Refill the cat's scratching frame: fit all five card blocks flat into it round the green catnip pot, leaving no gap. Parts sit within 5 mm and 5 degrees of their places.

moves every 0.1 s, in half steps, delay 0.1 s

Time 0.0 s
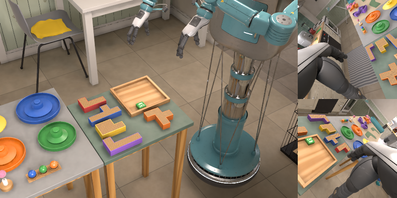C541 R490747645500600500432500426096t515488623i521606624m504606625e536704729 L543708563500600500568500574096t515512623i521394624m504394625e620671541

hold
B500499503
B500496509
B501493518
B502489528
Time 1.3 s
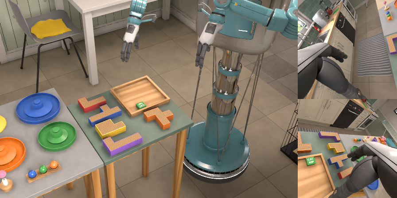C541 R481747604500600500464500407096t515488623i521606624m504606625e493704699 L559708547500600500536500593096t515512623i521394624m504394625e640671554

B506470580
B506469581
B506469581
B505469580
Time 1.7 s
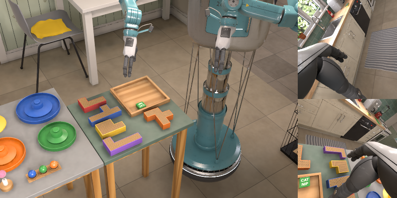C541 R483747580500600500484500401096t515488623i521606624m504606625e477703679 L572708541500600500516500599096t515512623i521394624m504394625e647671563

B505470578
B505471574
B505473570
B504475565
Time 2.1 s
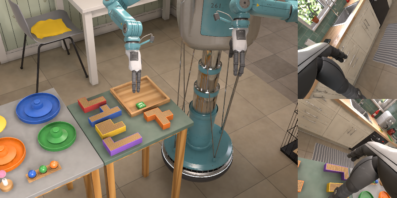C541 R492747552500600500510500401096t515488623i521606624m504606625e459703642 L588708537500600500490500599096t515512623i521394624m504394625e656671580

B504477559
B503480552
B503483545
B502486537
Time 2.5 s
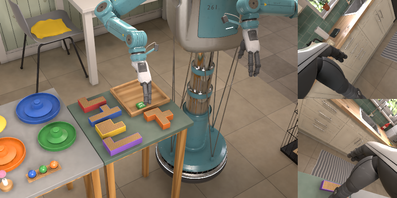C541 R501747536500600500526500404096t515488623i521606624m504606625e454703619 L598708537500600500474500596096t515512623i521394624m504394625e658671590

B501489528
B501493518
B501497509
hold
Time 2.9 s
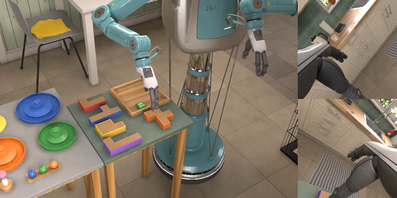C541 R505747530500600500532500405096t515488623i521606624m504606625e453703611 L602708537500600500468500595096t515512623i521394624m504394625e659671594

hold
hold
hold
hold
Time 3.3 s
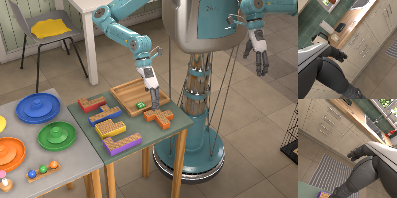C541 R506747530500600500532500405096t515488623i521606624m504606625e453704611 L602708537500600500468500595096t515512623i521394624m504394625e659671594

hold
hold
R495502498500504500500
R476514490501518497500
R445534480500542496500
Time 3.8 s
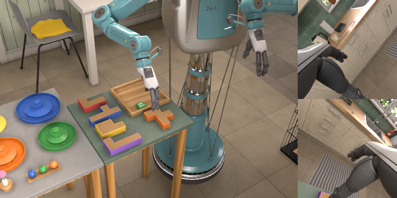C541 R505747530500600500531500405096t515488623i521606624m504606625e453704611 L602708537500600500468500595096t515512623i521394624m504394625e659671594

R409558475502568495500
R378582486502590495500e534552541
R357602511503602496500e543556549
R350614540503606501500e551558554
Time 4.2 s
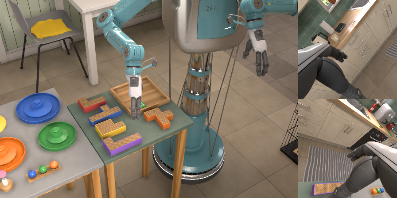C541 R488759526504600500487501401096t515488623i521606624m504606625e458712617 L602708537500600500468500595096t515512623i521394624m504394625e659671594

R361616568503600505500e553554555
R385602582502586508500e550544548
R416578576502566508500e541532537
R451548552502540508500
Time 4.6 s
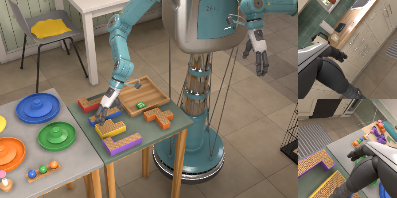C541 R458783540503600500423502437096t515488623i521606624m504606625e470724630 L602708537500600500468500595096t515512623i521394624m504394625e659671594

R480522525500518504500
hold
hold
hold
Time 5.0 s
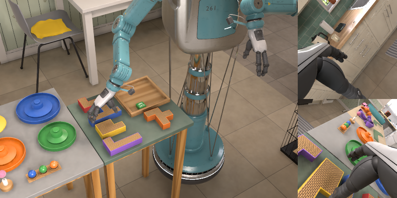C541 R454788545500600500415500447096t515488623i521606624m504606625e472725631 L602708537500600500468500595096t515512623i521394624m504394625e659671594

R499506498t500505501i500495501m500495500
R499516498
R500532500501500502500t500503501m500495500
R502542499t500505501i500497501m500499500
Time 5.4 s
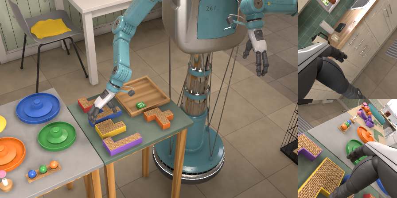C541 R454791545500600500415500447094t515492624i521601625m504602625e473726630 L602708537500600500468500595096t515512623i521394624m504394625e659671594

R500536500t500501500i500499500m500499500
R499522498m500499500
R500510500i500501500
Ri500501500
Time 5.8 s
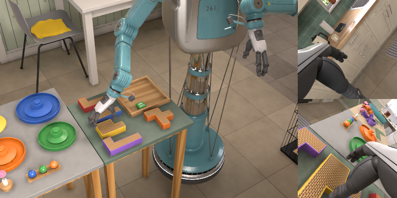C541 R453796545500600500415500447091t515494624i521599625m504601625e475727629 L602708537500600500468500595096t515512623i521394624m504394625e659671594

hold
R500500500
R500502500
R500506500
R500510500
R500522500
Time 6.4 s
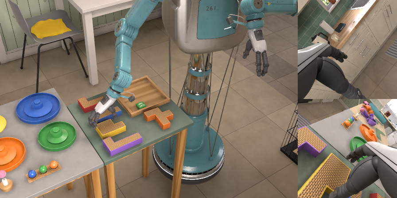C541 R454797545500600500415500447092t515494624i521600626m504600625e476727629 L602708537500600500468500595096t515512623i521394624m504394625e659671594

R499530503
R499526503
R501516502
R500508500
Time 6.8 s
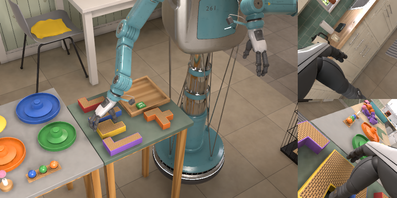C541 R453802545500600500415500447092t515494624i521600626m504600625e477729627 L602708537500600500468500595096t515512623i521394624m504394625e659671594

hold
hold
hold
Rt500506500i500495500m500494500
Rt500512500i500489500m500489500
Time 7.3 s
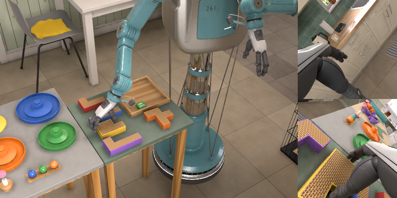C541 R453803545500600500415500447091t515494624i521600626m504600625e478729627 L602708537500600500468500595096t515512623i521394624m504394625e659671594

Rt500512500i500489500m500488500
Rt500511500i500490500m500489500
Rt500505501i500499500m500499500
Rt500517501i500494501m500498500
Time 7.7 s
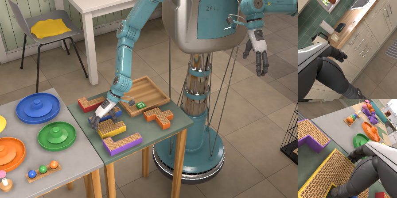C541 R453803545500600500415500447075t516501624i521591626m504591625e478729627 L602708537500600500468500595096t515512623i521394624m504394625e659671594

Rt501528499i500488500m500495499
Rt501528498i499484500m500492499
Rt501527498i499482500m500489499
hold
hold
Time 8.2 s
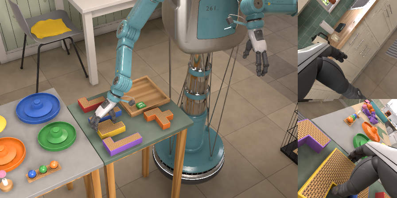C541 R453803545500600500415500447073t515504625i521592626m504593625e478729627 L602708537500600500468500595096t515512623i521394624m504394625e659671594

R500490500
R501476502
R502452503500496500500e475484516
R502432508502490499500
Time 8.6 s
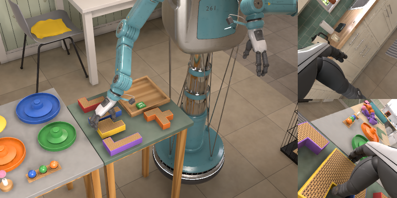C541 R454798546500600500416500446073t515504625i521592626m504592625e475727629 L602708537500600500468500595096t515512623i521394624m504394625e659671594

R505434518500474500500
R511454533500456500500
R519476547500438500500
R523490554500428500500
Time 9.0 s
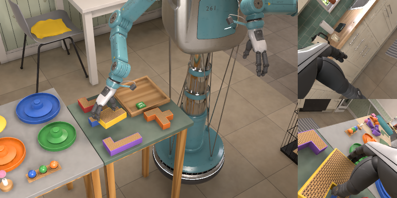C541 R455788550499600500430499428073t515504625i521592626m504592625e468721637 L602708537500600500468500595096t515512623i521394624m504394625e659671594

R523498558500422500500e432406542
R523500558502420499500
R524502560502420499500
R522502556499424498500
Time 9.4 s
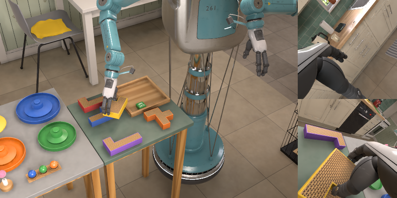C541 R461787564498600500487500401073t515504625i521592626m504592625e452697646 L602708537500600500468500595096t515512623i521394624m504394625e659671594

R516502541499444498500
R509500525502466499500
R506500515502478499500
R506502515502480499500e495488496
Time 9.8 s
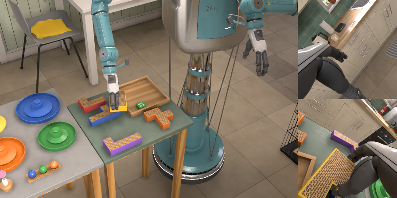C541 R464787570499600500518500402073t515504625i521592626m504592625e446687641 L602708537500600500468500595096t515512623i521394624m504394625e659671594

R504502516502482499500e503502510
R506500515500482500500e505504518
R506500515500480500500e504502516
R506500515500478500500e506506515
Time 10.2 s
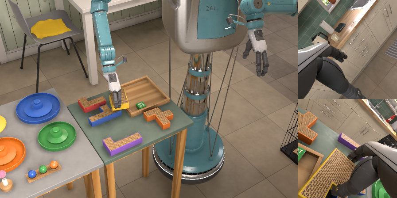C541 R465788574499600500531500405073t515504625i521592626m504592625e447687644 L602708537500600500468500595096t515512623i521394624m504394625e659671594

R506500519500474500500e507506517
R510500522500470500500e515518526
R511498524500466500500e523528537
R513498523499466498500e528534537
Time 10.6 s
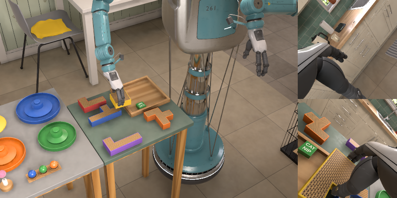C541 R467788578499600500550500413073t515504625i521592626m504592625e450691650 L602708537500600500468500595096t515512623i521394624m504394625e659671594

R513498527499460498500e531536535
R518500540500444500500e536544532
R521502555500428500500e541548528
R524502560500420500500e534542516
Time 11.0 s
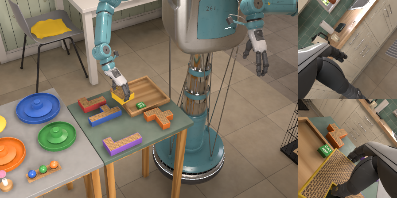C541 R470787586500600499579500439073t515504625i521592626m504592625e457700657 L602708537500600500468500595096t515512623i521394624m504394625e659671594

R524500560500418500500e511518499
R523500558500418500500
R523500558501420502500e487492484
R524500560503420501500e490496487
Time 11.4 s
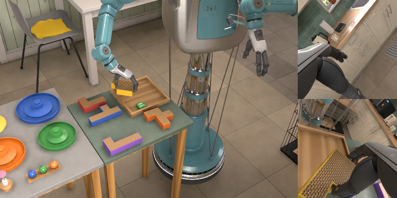C541 R475787597500600498599499486073t515504625i521592626m504592625e458701656 L602708537500600500468500595096t515512623i521394624m504394625e659671594

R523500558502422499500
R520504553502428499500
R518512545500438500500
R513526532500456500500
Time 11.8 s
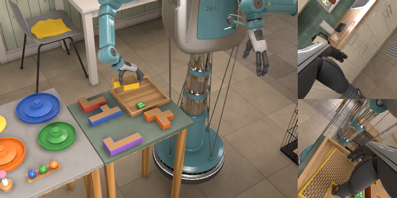C541 R480789610501600499590500544073t515504625i521592626m504592625e455699652 L602708537500600500468500595096t515512623i521394624m504394625e659671594

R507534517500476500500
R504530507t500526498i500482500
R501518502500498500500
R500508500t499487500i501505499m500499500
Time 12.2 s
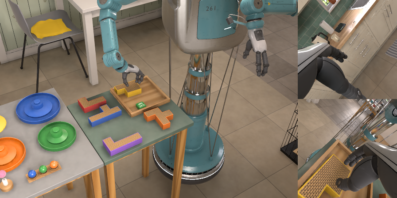C541 R481794612501600499584500554036t516528623i521575626m504582624e455702649 L602708537500600500468500595096t515512623i521394624m504394625e659671594

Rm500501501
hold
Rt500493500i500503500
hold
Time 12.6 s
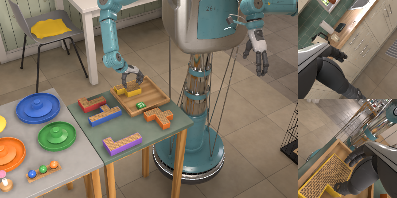C541 R481795612501600499584500554058t515511624i521583625m504584625e455702649 L602708537500600500468500595096t515512623i521394624m504394625e659671594

R500496500t500496500i500504500m500503500
R502488499500502500500t500491500i500509500m500509500
R503486498500504500500t500486500i500514500m500514500
R504494495502508499500t500486500i500513500m500514500
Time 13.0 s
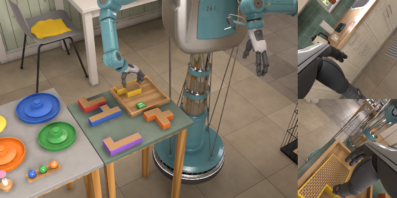C541 R481793612501600499585500553074t515502624i521592625m504591626e455701650 L602708537500600500468500595096t515512623i521394624m504394625e659671594

R504504495502510499500
R503512496502508499500
R502512499i500501500
R502506499500502500500
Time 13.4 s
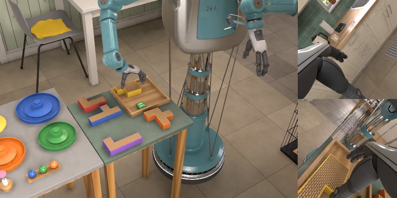C541 R482794611502600500588498548092t515493624i521600625m504600625e456702650 L602708537500600500468500595096t515512623i521394624m504394625e659671594

hold
hold
hold
R500506500
R500512500
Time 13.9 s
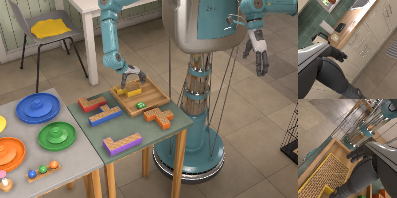C541 R482795611501600500588499547092t515493624i521600625m504600625e456703650 L602708537500600500468500595096t515512623i521394624m504394625e659671594

R500524500
R500530500
R500526500
R500518500
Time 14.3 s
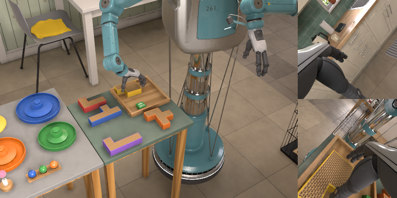C541 R482800611502600500588498547092t515493624i521600625m504600625e457706649 L602708537500600500468500595096t515512623i521394624m504394625e659671594

hold
hold
hold
Rt501506500i500493500m500495500
Rt501511500i500488500m500489500
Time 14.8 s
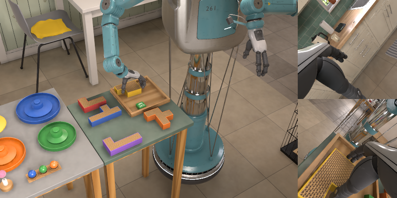C541 R482801611501600500588499547090t515494624i521599625m504600625e458707648 L602708537500600500468500595096t515512623i521394624m504394625e659671594

Rt500512500i500488500m500488500
Rt500511500i500495500m500488500
Rt500504501m500501500
Rt500515501i499491501m500499500
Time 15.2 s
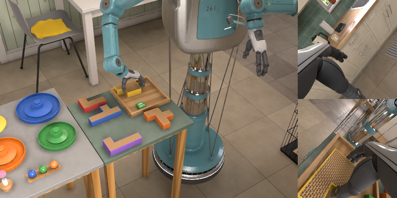C541 R482801611501600500588499547075t515501624i521591625m504590626e458707648 L602708537500600500468500595096t515512623i521394624m504394625e659671594

Rt501526499i499484500m500495499
Rt501528499i499482500m500492499
Rt502527498i500480499m500491499
Rm500490499
hold
Rt501527498m500491499
hold
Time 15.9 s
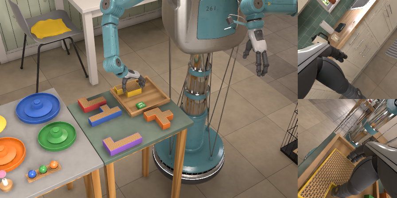C541 R482801611501600500588499547073t515502625i521590625m504591625e458707648 L602708537500600500468500595096t515512623i521394624m504394625e659671594

R500494500
R500482500
R500460500
R500436500500498500500
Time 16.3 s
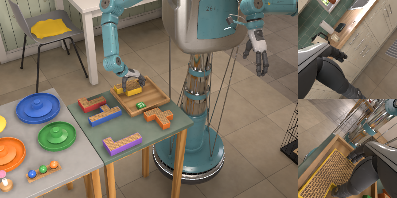C541 R482799611501600500588499547073t515502625i521590625m504591625e458706648 L602708537500600500468500595096t515512623i521394624m504394625e659671594

R499436503501494502500
R497458504499492503500
R497492504499492503500
R499524503498492501500
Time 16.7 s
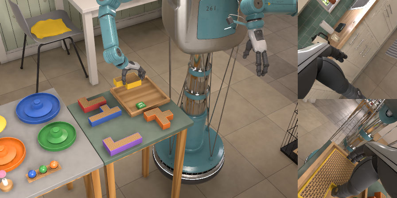C541 R482788612500600500586500552073t515502625i521590625m504591625e454698651 L602708537500600500468500595096t515512623i521394624m504394625e659671594

R500536500
R500530500500498500500
R500518500
hold
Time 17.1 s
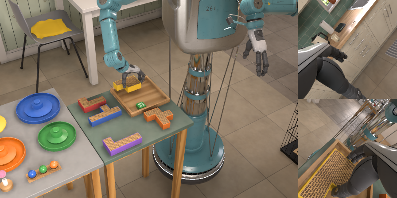C541 R482794612500600499584501554073t515502625i521590625m504591625e455702649 L602708537500600500468500595096t515512623i521394624m504394625e659671594

hold
hold
R498502501501500502500
R498504501
R499508498503500501500
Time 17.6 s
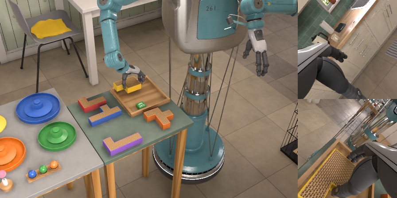C541 R482795612499600500584501554073t515502625i521590625m504591625e455702649 L602708537500600500468500595096t515512623i521394624m504394625e659671594

R499510498
R500512500t502528498
R499514503
R500514500
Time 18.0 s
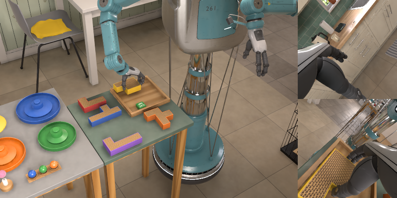C541 R482797612499600501584500554073t515502625i521590625m504591625e455703648 L602708537500600500468500595096t515512623i521394624m504394625e659671594

R497514499
R498512501
R498512501
R498510501
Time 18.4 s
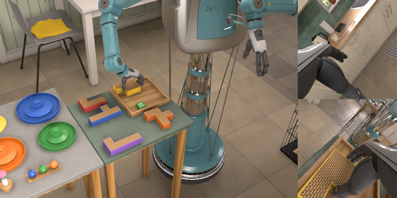C541 R481800612499600501584500554073t515502625i521590625m504591625e457706647 L602708537500600500468500595096t515512623i521394624m504394625e659671594

hold
hold
R500500500
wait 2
Rt501514500i499491500m500496500
Rt501500500i500499500m500499500
Rt500499500i500501500m500501500
R501498502t500499500i500502500m500502500
R500484500t500499500i500502500m500503500
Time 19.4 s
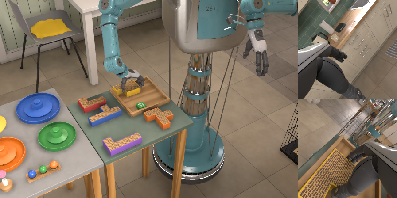C541 R481801612499600501584500554076t515500624i521591625m504591625e457706646 L602708537500600500468500595096t515512623i521394624m504394625e659671594

R500468500t500498500i500503500m500503500
R500462500t500493500i500508500m500508500
R500466500t500494500
R499480498m500505500
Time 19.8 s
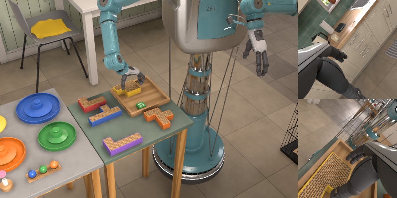C541 R481796612499600501584500554083t515497624i521596625m504596625e455702648 L602708537500600500468500595096t515512623i521394624m504394625e659671594

R500492500
hold
hold
R497494499500504500500t500504500i500496500m500497500
